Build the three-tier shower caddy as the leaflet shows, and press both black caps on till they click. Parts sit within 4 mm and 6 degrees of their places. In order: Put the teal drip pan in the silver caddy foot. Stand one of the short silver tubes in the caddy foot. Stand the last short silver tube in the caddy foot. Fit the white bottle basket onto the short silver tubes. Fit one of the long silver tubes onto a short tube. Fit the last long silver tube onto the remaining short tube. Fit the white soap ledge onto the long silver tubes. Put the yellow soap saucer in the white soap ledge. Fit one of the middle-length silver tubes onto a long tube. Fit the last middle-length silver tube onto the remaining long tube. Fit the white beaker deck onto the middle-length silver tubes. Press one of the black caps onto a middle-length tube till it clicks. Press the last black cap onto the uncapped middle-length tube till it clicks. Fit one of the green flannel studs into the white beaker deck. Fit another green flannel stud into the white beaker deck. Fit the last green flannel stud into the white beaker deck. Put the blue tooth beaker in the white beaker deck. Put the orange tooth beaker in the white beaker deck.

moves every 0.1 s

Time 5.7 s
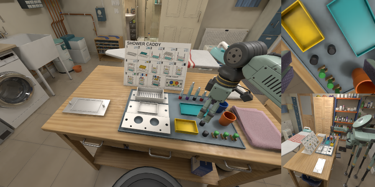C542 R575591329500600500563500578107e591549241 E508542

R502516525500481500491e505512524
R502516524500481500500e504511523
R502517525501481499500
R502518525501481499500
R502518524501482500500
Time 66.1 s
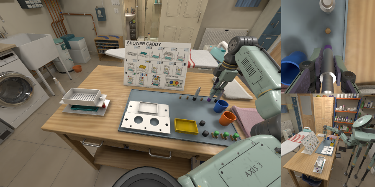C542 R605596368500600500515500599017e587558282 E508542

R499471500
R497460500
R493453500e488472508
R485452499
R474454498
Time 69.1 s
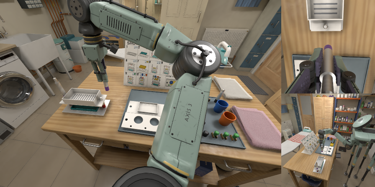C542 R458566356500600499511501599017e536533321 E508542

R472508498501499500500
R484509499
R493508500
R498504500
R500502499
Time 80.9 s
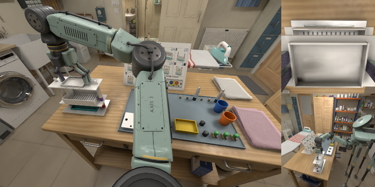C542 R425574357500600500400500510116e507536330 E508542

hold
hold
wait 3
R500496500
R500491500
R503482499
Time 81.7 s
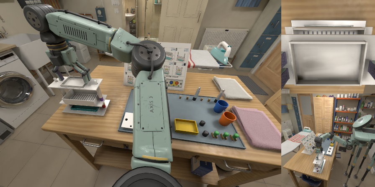C542 R425572357500600500400500510118e507535329 E508542

R508476497e504488493
R522477494e519487492
R537483491e535490491
R547492488500501500500e546496491
R549501487e550501489
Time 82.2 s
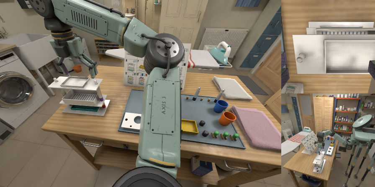C542 R439562354500600500401500510118e520530325 E508542

R552507486e553505487
R552510487e551508486
R550512487499501500500e549510484
R550514486e547513482
R551515486e546515480
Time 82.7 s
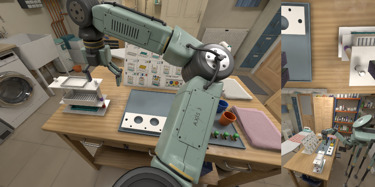C542 R466568346499600501401499512118e548534317 E508542

R551515487e544516477
R550515487e541517475
R551515487499501499500e540519472
R550514487e537518469
R550515486e536508458
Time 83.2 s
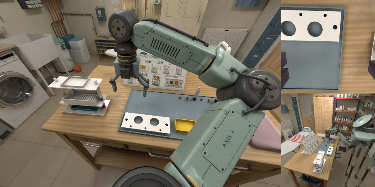C542 R494575339500600501401500512118e571544302 E508542

R551515486e534504452
R551514486499501499500e530501448
R549514487e526507452
R550515487e522507450
R550516487e518506449
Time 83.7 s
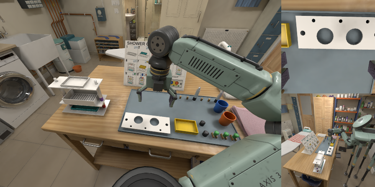C542 R521583332500600500401500513118e586547275 E508542

R550517487500501500500e513503447
R549518487e510504448
R548520487e508511456
R544523488e507517463
R538526490500501499500e501506467
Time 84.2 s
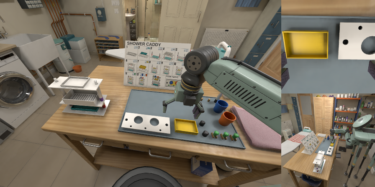C542 R547594325499600500401499514118e592553249 E508542

R529525493e499502474
R520523495e501508483
R510518497e501508493
R504512499
R501506500
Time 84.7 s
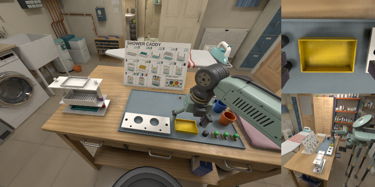C542 R556605323500600500401500514118e593556241 E508542

R500503500
R500502500
hold
hold
hold
R500503500
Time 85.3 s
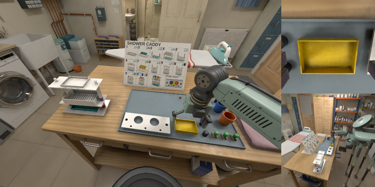C542 R556606323500600500401500515118e593557241 E508542

R500506500
R500511499
R499514499
R500511500
R500507500500500500475
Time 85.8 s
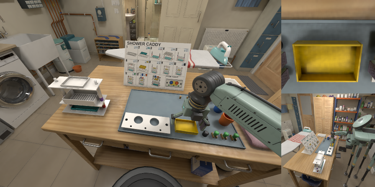C542 R556612323500600500401500515118e593560241 E508542

R500504500
R500502500
hold
hold
hold
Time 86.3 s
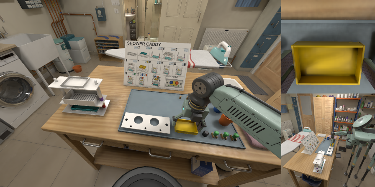C542 R556613323500600500401500515100e593561241 E508542

hold
hold
R500496500500500500490
R499491500e498492501
R496482501e498488502
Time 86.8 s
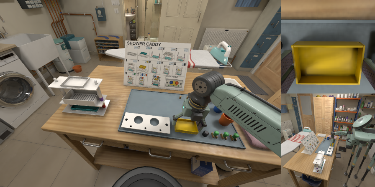C542 R556611323500600500401500515099e593559241 E508542

R491474502e497485508
R481469505e496480516
R471467508e494476524
R463468511e493475529
R457470512e491475534
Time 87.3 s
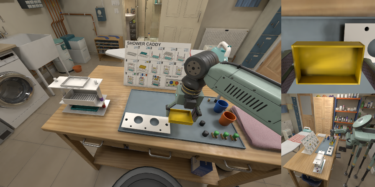C542 R544595326501600500401501515099e591548250 E508542

R454474512499499501500e488474536
R454478512e486476536
R452479513e486485543
R452481513501499500500e486493546
R452482514e483497550
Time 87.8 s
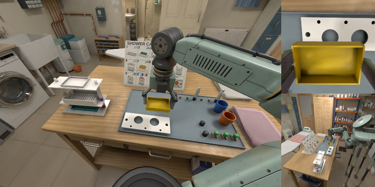C542 R518582333501600500401501513099e583537272 E508542

R451481514e479497550
R450481513500499501500
R450481513e470495547
R451482513
R452483514e464495540
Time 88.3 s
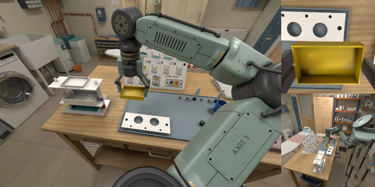C542 R491572340500600500401500512099e568534298 E508542

R452482513e461497539
R451482513500499501500e458492533
R450481514e455493532
R451481513e454498530
R451483513501499500500
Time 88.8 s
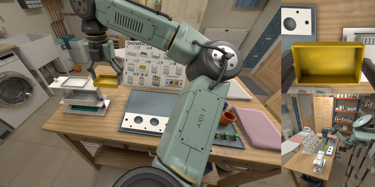C542 R465562347500600499401500511099e544531317 E508542

R450484514
R449485513e449490513
R449488514e448491509
R451494514e450495507
R452501513501499501500e453501507
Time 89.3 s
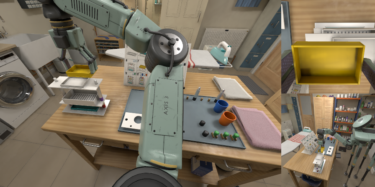C542 R438555354501600499401501511099e515527324 E508542

R462511511e466506507
R474520508e480508506
R486520505
R494516502
R499510501
